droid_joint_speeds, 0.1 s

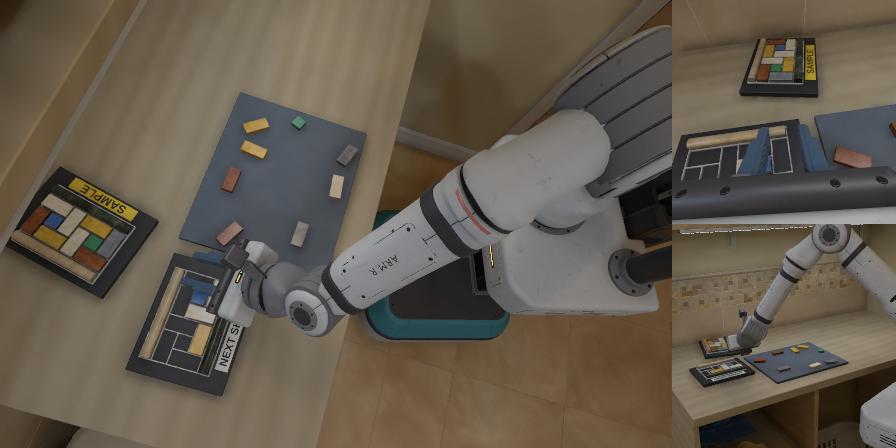R joints -27 40 107 -104 37 -41, 695 173 72, 77 -27 -58, -34 -94 0, 31. Torso joints 499. Camera 592 313 733, -16 -32 -94, -99 1 16

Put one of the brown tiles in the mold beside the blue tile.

[-0.03, 0.07, -0.22, 0.93, 0.47, -0.31, 0.69, 0.000]
